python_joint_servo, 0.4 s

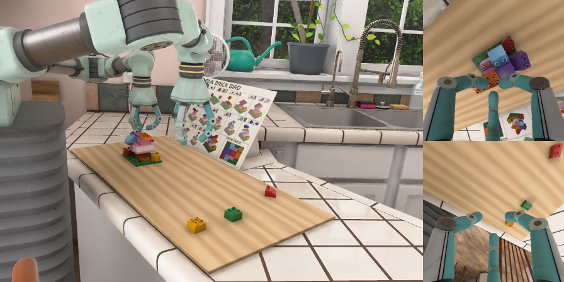R joints 112 34 -109 100 -103 98 -75, 499 -168 193, 0 0 -100, 29 -96 0, 47, tips 0 -31 146, 28 16 146, -27 16 147. L joints 77 41 -71 112 -142 129 124, 461 191 118, 1 0 -100, -20 98 -1, 20, tips 0 18 132, 16 -9 132, -15 -9 132. Torso joints 352. Base. Camera 204 -989 442, 38 88 -28, 92 -39 5
right.servo_j([1.951, 0.598, -1.894, 1.749, -1.796, 1.703, -1.306])
right.gripper.move(0.047)
right.move_thumb(0.000, -0.031, 0.146)
right.move_index(0.028, 0.016, 0.146)
right.move_middle(-0.027, 0.016, 0.147)
left.servo_j([1.335, 0.715, -1.239, 1.958, -2.485, 2.246, 2.171])
left.gripper.move(0.020)
left.move_thumb(0.000, 0.018, 0.132)
left.move_index(0.016, -0.009, 0.132)
left.move_middle(-0.015, -0.009, 0.132)
torso.move(0.352)
base.move(0.000, 0.000, 0.000)

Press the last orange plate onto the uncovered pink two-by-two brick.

right.move_index(0.028, 0.016, 0.147)
left.servo_j([1.320, 0.711, -1.247, 1.956, -2.498, 2.233, 2.177])
left.gripper.move(0.011)
left.move_thumb(0.000, 0.014, 0.130)
left.move_index(0.009, -0.005, 0.128)
left.move_middle(-0.008, -0.005, 0.128)
